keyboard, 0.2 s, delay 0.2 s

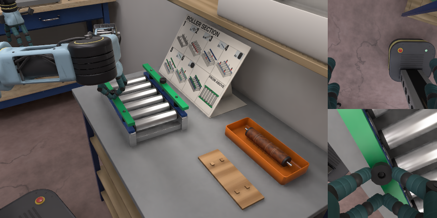R -180 560 855, 0 100 0, 100 0 2, 19, tips 19 -19 130, 19 17 130, -19 6 127, -19 -5 127. L -612 489 1149, 0 100 0, 71 0 -71, 112, tips 19 66 131, 19 -66 131, -19 -66 131, -19 66 131. Base. Camera 1482, 0 59 81, 100 0 0

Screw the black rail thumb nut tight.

R> a3 w3 e13 x15
